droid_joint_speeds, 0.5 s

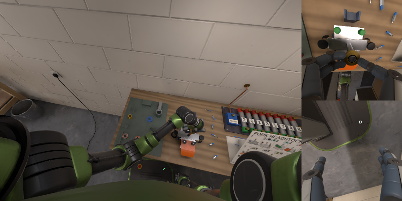R joints 21 -15 32 -3 -51 -1, 32 -207 538, 8 -3 -100, 95 -29 9, 126, tips 0 -75 146, 12 74 147, -12 74 147. L joints -52 15 91 34 -72 134, 357 -252 970, -3 -14 -99, -12 -98 14, 24, tips 0 21 129, 12 -21 131, -12 -20 131. Torso joints 735. Base. Camera 101 4 1726, 53 5 -84, 8 -100 0

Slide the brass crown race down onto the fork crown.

[0.00, 0.00, 0.00, 0.00, 0.00, 0.00, 0.00, 0.000, 0.000, 0.000, 0.000, 0.000, 0.000, 0.000, 0.000, 0.000, 0.00, -0.02, -0.28, 0.07, 0.24, -0.18, 0.92, 0.000, 0.000, 0.000, 0.000, 0.000, 0.000, 0.000, 0.000, 0.000, 0.000, 0.000, 0.000, 0.000]
